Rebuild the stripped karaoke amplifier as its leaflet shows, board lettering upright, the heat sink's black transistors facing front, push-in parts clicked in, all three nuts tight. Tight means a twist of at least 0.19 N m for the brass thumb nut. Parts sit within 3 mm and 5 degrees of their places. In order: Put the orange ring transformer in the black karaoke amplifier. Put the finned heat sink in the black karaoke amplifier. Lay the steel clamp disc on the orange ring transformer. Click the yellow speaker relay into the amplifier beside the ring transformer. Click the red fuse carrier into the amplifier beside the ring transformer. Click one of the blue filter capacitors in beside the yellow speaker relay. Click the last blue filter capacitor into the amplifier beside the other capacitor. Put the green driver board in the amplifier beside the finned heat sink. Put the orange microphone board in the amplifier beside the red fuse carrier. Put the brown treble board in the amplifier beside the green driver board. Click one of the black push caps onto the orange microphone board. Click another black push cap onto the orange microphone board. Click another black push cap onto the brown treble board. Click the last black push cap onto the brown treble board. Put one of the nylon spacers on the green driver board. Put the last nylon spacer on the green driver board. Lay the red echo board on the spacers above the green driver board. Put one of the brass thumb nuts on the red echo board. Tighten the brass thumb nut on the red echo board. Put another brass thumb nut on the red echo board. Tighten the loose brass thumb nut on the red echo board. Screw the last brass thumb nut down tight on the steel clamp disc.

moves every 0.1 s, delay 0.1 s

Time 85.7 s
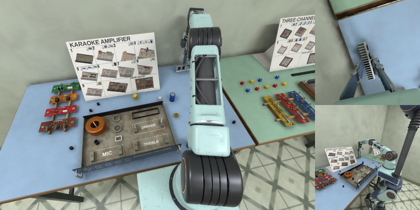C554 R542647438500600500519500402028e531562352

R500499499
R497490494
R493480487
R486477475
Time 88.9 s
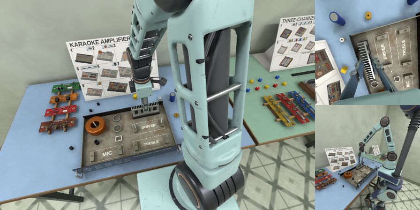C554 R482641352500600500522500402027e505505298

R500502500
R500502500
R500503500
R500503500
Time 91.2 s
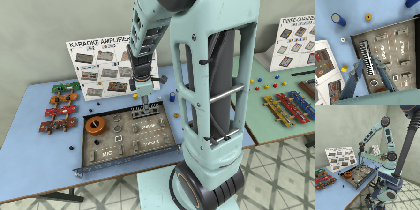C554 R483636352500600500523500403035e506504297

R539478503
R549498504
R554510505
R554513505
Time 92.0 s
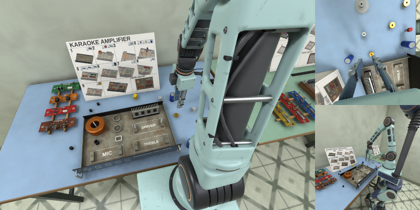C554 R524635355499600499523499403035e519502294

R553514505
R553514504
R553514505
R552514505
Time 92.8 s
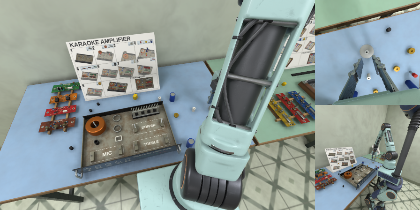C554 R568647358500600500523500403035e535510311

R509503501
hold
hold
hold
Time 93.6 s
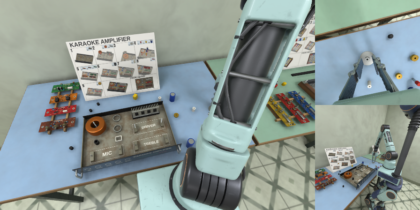C554 R571651359500600500523500403035e538513314

R500505500
R500504501
hold
R500501500500501500500
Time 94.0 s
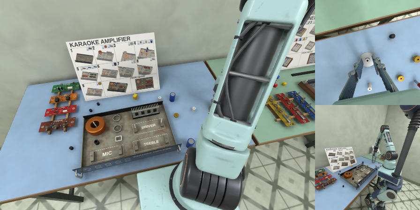C554 R572653359500600500523500403035e539514316

R500500500500501500465
hold
R499500500
hold
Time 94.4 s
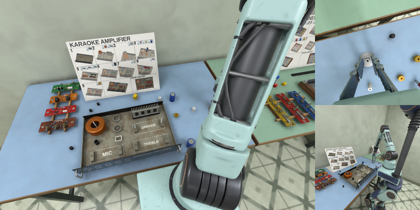C554 R572653359500600500522500402022e539514316

R500500500
hold
R499498500
R494490499500499500500
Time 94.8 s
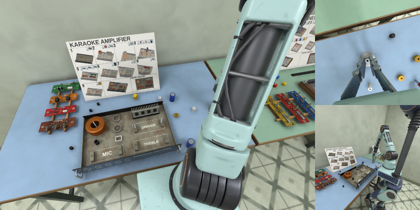C554 R571653359500600500522500402016e539514316

R485480497500498500500
R471478494500496500500
R458481492500494500500
R451486490499494500500
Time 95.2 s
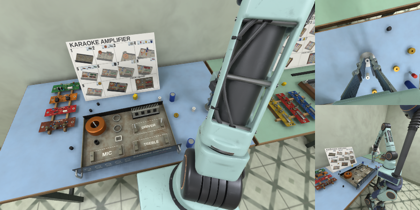C554 R562646357500600500526500404016e534509310

R450489490499494500500
R451490491500494501500
R450490490500494501500
R449490490500493501500
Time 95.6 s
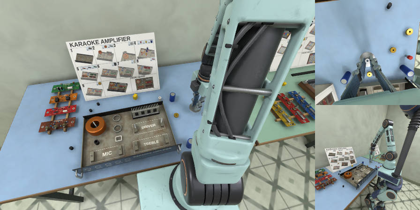C554 R540641353501600501535500406016e525504300

R450490490499493500500
R451490490499494500500
R450490491500494501500
R450490491500494501500
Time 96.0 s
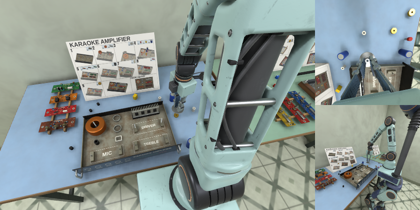C554 R518636349501600500544500410016e519501292

R449491490499494501500
R449493490499494501500
R450495490500494501500
R449496491500494501500
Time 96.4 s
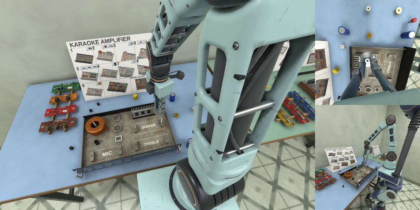C554 R496633345501600500552499415016e514500287

R449497491500493501500
R449498490500493501500
R449498490500494501500
R449498491500494501500
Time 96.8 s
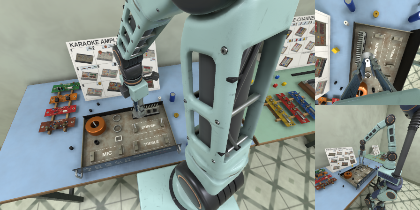C554 R473632341501600501560500420016e509501288

R449499490500494501500
R448499490500494501500
R449498490500494501500
R450498490500493501500
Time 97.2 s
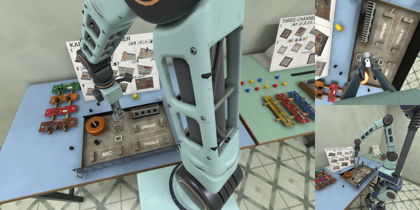C554 R450631337501600500568500426016e500504291

R450499491500493501500e479511511
R454501491500495501500
R462503493500496501500
R475505495500497501500
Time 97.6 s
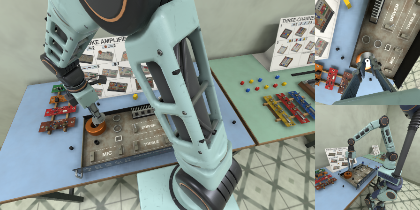C554 R430631333501600500574500432016e490508295

R487507497
R495505499
hold
hold
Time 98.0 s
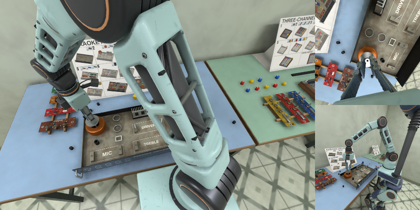C554 R424633332500600501575500434016e485511297

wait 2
R501502501
R501503501499499500500
R501503500
R500503500500500500500
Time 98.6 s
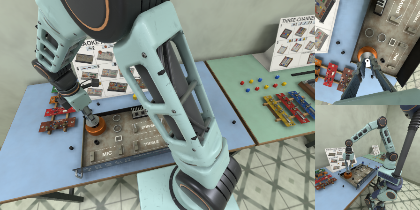C554 R425634333500600500575500434016e485511298

R500504500
R500504500
R500505500
R500505500
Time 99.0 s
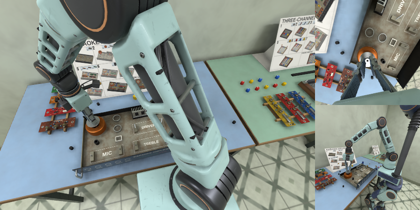C554 R424636333500600500575500434016e485512298

R500505500
R500505500
R500506500
R500506500
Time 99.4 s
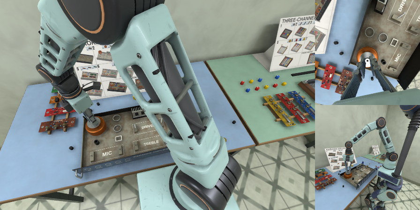C554 R424638333500600500575500434016e483513299

R500505500
R501505500
R501505500
R500504500
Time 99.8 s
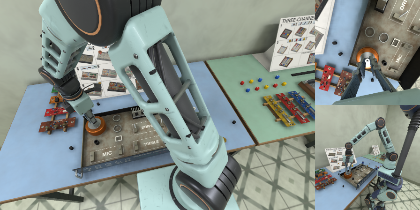C554 R424641333500600500575500434016e482514300

hold
hold
R500500500
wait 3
R500500500500500500510
R500500500500500500508
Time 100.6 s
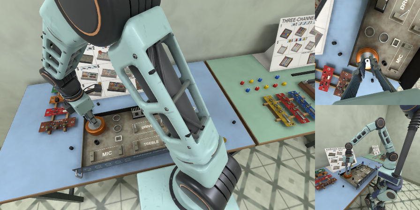C554 R424641333500600500575500434016e482514300

hold
hold
R500499501
R504492505500499500500
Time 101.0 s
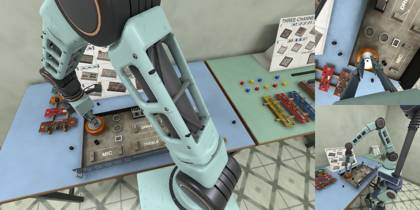C554 R424641333500600500575500434024e482514300

R509484511500498500500
R520487522500496500500
R529495533500495500509
R534503539500494500500
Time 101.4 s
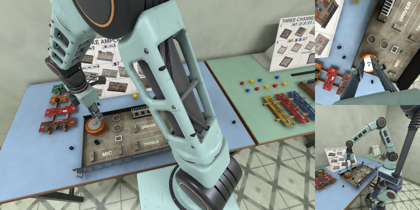C554 R431636340500600500578500438024e487512300

R534507539500494500500
R534508539500494500500
R534508540500494500500
R534508539500494499500
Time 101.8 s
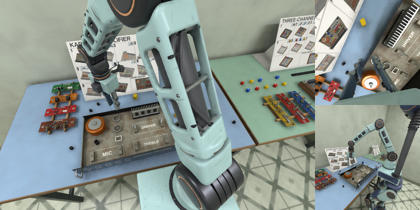C554 R446639357500600500584500445033e493513308

R534509538501494499500
R532508537501495500500
R529507534501495500500
R522505526
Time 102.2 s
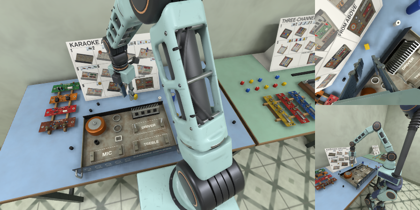C554 R460642373500600500588500452033e498516316

R515503517501498500500
R508501508
hold
hold
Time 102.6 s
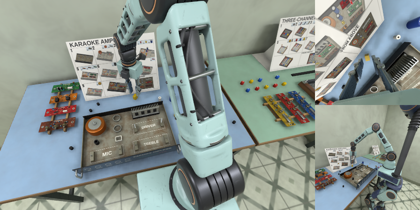C554 R466644379500600500589500455033e502519321

R499500500
R500501500
R500508500499499499500
R500515500
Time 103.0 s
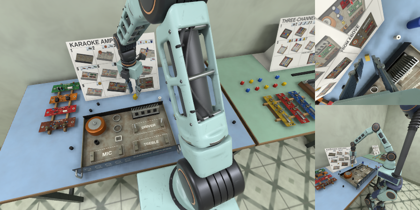C554 R466644379500600501589500455033e501519321

R499516500
R500512499
R500508500
R500505500
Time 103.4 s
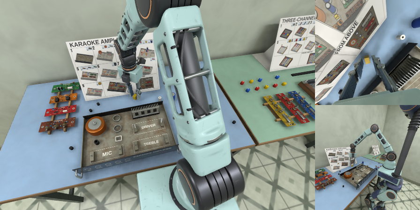C554 R466650379501600500590499456033e500522324

hold
hold
R500500500500500500467
hold
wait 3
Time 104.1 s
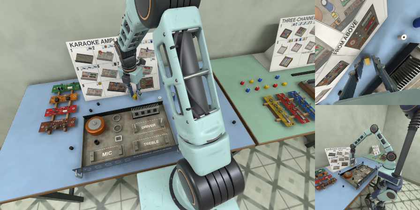C554 R466651379501600500590499456033e499522324

hold
hold
hold
R500499500
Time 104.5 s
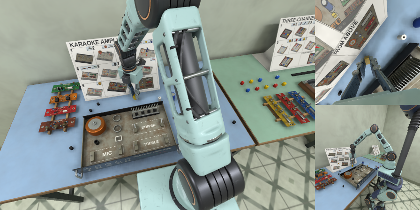C554 R466651379501600500590499456016e500522324

R498489498500503500500
R495477493501506501500
R487471481501511500500
R479474468500516500500
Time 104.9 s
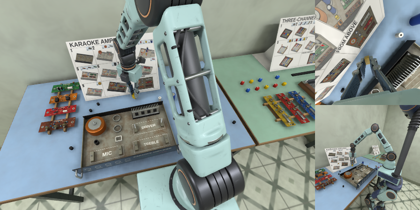C554 R465646378500600500588500452016e500519321

R475481459499518500500
R477487455499518500500
R483492452499518500500
R489495450499519499500
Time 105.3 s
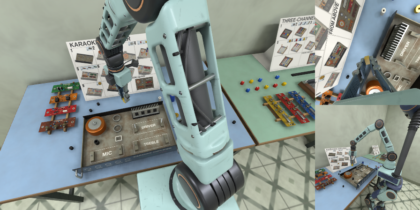C554 R455637362500600501572501431016e496511307

R494497448499519500500
R498498448499518500500
R501500447500518500500
R501503449500518500500
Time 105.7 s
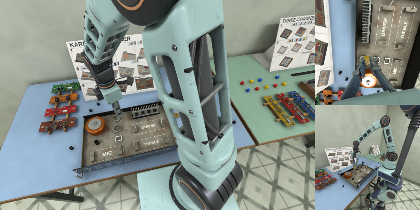C554 R452636339500600500550500413016e497505294

R501510456499517500500
R501518466499515500500
R501519481499510500500
R500515492499505500500e493504508
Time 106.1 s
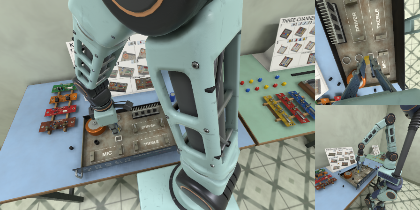C554 R452640320500600501527501404016e497503286

R500508499
hold
R500500500
hold
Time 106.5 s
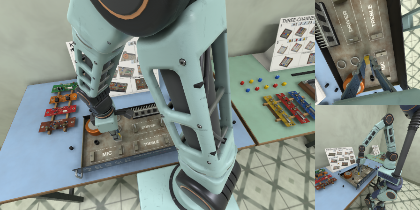C554 R452644318500600500522500403016e495504288

hold
R500501500
R500502500
R500503500
R500503500
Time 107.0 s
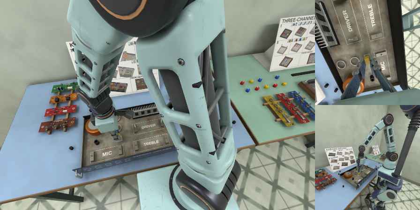C554 R452645318500600500523500403016e495504288

R500504500
R500504500
R500504500
R501506500500501500500
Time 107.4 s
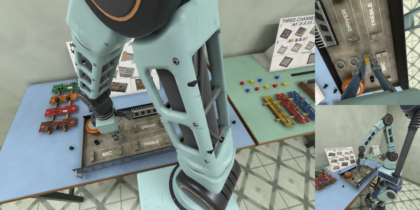C554 R452646318500600500523500403016e494505289

R501507500
R501509500
R501510500
R501511500
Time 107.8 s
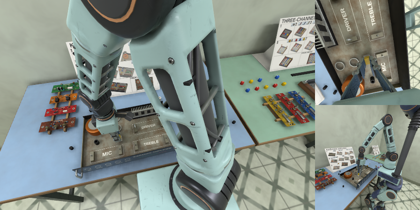C554 R452648318500600500522500402016e492505290

R500500500500500500500
hold
hold
hold
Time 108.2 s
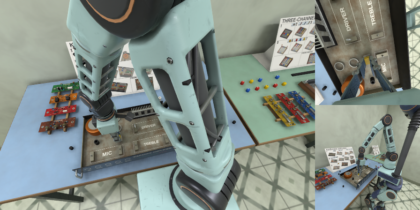C554 R452648318500600500522500402016e492506290

hold
hold
R500500500500500500510
R500500500500500500508
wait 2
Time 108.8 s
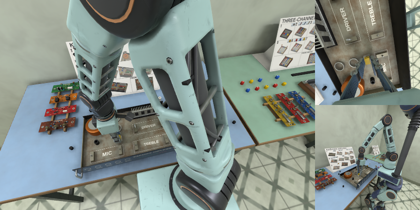C554 R452648318500600500522500402024e492506290

hold
R500491500
R500477501
R500463505
R500455511500500499508
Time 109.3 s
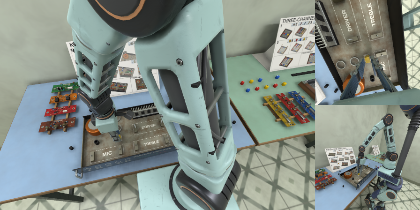C554 R452644318499600500522500402024e496504287

R506462523
R515478536
R528491537
R541499528
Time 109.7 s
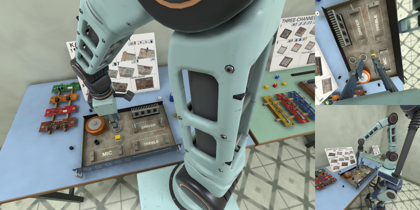C554 R455628327500600500522500402032e504501283

R549503520
R552504518
R551504517
R551504516
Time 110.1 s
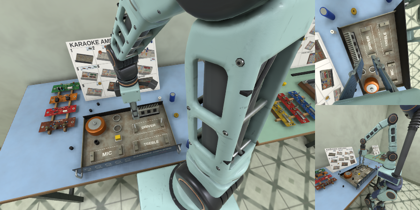C554 R475629337500600500522500402032e510499283

R551505516
R551504516
R551504516
R552504515
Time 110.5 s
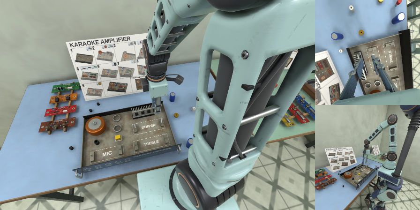C554 R498631344499600500522500402032e515499284

R553505510
R552506503
R551507495
R551507488
